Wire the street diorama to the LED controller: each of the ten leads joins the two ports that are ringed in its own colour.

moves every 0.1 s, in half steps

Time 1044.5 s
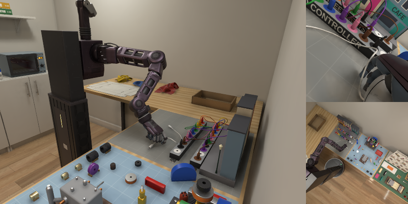C521 R508623443503600506585500447035t513507593i513572594m505536562r492534555l482533548e507536495

Rl500500501
R500494502l500500501
R500488502l500500501
R498484502
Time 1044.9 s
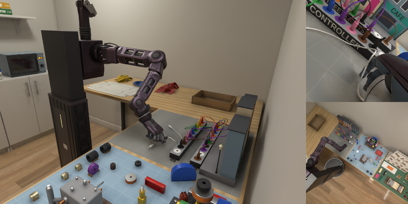C521 R508622443503600506585500447035t513507593i513572594m505536562r492534555l482533549e507536496

R498480502
R500476502
R498472502494496502500
R496468500486492508500
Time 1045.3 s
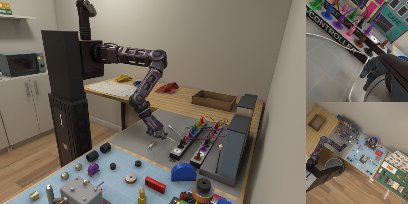C521 R508617443502600503586500449035t513507593i513572594m505536562r492534555l482533550e508535499

R494466498480488511500
R494468498476484513500
R494472498478486511500
R496480500484490507500
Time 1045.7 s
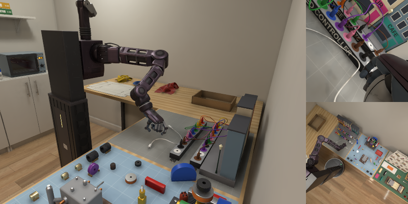C521 R507610442494599487590500457035t513507593i513572594m505536562r492534555l482533550e511535508

R498490500490494504500
R498496500
hold
hold
R498500500496500502500t501510497i501488497
